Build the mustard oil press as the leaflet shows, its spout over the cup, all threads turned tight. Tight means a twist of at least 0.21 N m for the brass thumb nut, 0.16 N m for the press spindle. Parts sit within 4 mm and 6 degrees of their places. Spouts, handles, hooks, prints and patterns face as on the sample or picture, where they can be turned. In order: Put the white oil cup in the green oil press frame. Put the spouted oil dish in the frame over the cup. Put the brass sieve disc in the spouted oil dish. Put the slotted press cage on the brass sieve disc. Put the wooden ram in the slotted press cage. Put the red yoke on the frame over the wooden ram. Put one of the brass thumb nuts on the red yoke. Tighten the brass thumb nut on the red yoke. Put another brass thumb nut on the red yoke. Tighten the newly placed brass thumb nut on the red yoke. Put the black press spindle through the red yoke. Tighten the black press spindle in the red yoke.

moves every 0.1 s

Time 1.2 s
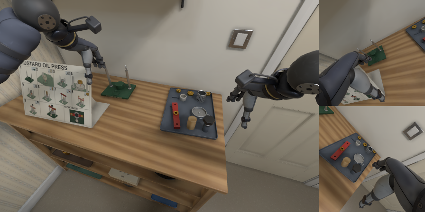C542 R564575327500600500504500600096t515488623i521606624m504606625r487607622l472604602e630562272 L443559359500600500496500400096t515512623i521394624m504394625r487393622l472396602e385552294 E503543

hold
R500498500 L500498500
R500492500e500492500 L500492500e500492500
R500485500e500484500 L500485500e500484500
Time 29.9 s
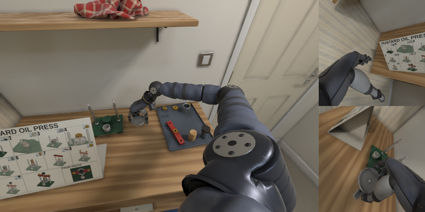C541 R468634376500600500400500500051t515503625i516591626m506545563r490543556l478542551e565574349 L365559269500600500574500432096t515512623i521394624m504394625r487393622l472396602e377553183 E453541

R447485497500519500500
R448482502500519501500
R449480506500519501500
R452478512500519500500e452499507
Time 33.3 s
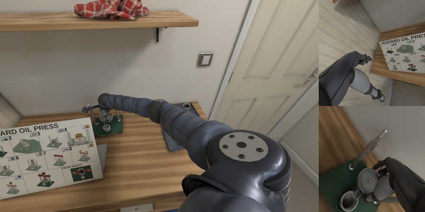C541 R415650397500600500441500581053t515501625i515593626m506545563r490543556l478542551e501586342 L365559269500600500574500432096t515512623i521394624m504394625r487393622l472396602e377553183 E453541

R500493500t499497500i500504500
R500489500t500497500
R501488500t500497500i500502500m500499504r500500503l500498503
R501490500t500498500i500501500m500498507r500499504
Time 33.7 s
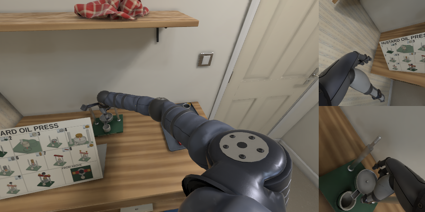C541 R415646397500600500441500581059t515497625i515597626m506545564r490542557l478541551e502585344 L365559269500600500574500432096t515512623i521394624m504394625r487393622l472396602e377553183 E453541

R500494501t500498500i500501500m500498507r500497504l501498506
R500497500m500500506r500498505l501500504
Rm500500504r500500504l501500502
Rm500500503r500500504l500500502
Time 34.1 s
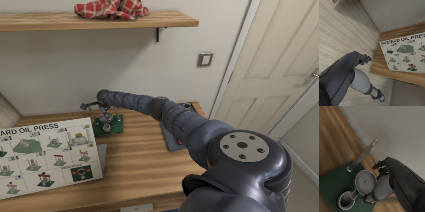C541 R415644397500600500441500581061t515495625i515598626m506543573r490540563l479540557e502584344 L365559269500600500574500432096t515512623i521394624m504394625r487393622l472396602e377553183 E453541

R500498500t500503500i500496500m500500502r500500503l500499503
R500488500t500511500i500488500
R500474500500501500500
R502459501500505500500t500509500i500490500
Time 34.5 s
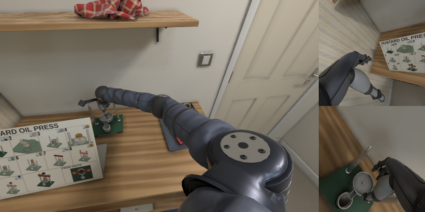C541 R415637397500600500442500582045t515505625i515587626m506543574r490540566l478539559e503582345 L365559269500600500574500432096t515512623i521394624m504394625r487393622l472396602e377553183 E453541

R505449502500508500500t500509500i500495500
R512446503500510500500t500509500i500496500e511477512
R522451506500512500500t500502500i500496500e517478513
R535465511500513500500t500501500i500496500
